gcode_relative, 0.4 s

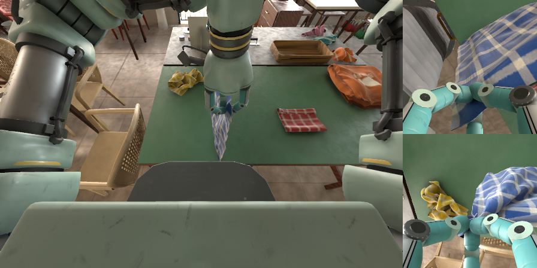R 625 -68 1164, 25 3 -97, -81 56 -19, 0, tips 0 -9 143, 5 5 141, -5 6 141. L 326 -57 1134, 5 -9 -99, 100 4 5, 0, tips 0 7 142, 1 -3 140, -10 2 143. Base. Head 0 58. Camera 96 -1 1389, 53 0 -85, 0 -100 0

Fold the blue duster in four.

T1 G91 G1 X4.8 Y3.8 Z-7.8 A-1.4 B-0.6 C1.4 S22.7
T1 M100 (thumb) 0.0 1.0 0.0
T2 G91 G1 X-11.6 Y-1.9 Z8.0 A2.7 B1.3 C1.4 S25.5
T2 M100 (index) 0.6 -0.4 1.1
